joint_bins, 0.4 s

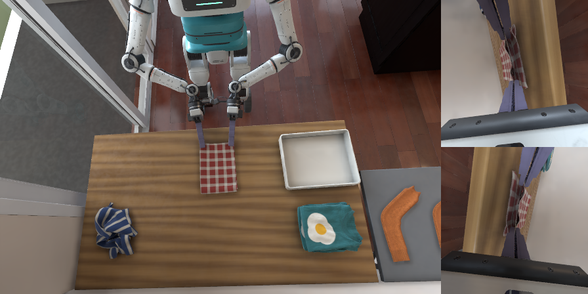R joints 37 29 -79 95 -31 -57 2, 588 -85 829, 93 12 -35, 35 4 94, 3. L joints 32 23 -73 92 -32 -57 -4, 588 51 830, 93 -12 -35, -35 4 -94, 3. Torso joints 396. Base. Camera 943 62 1899, -30 -6 -95, 4 100 -7

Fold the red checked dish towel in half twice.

128 128 128 128 132 127 125 8 127 128 128 129 131 127 126 8 128 128 128 128
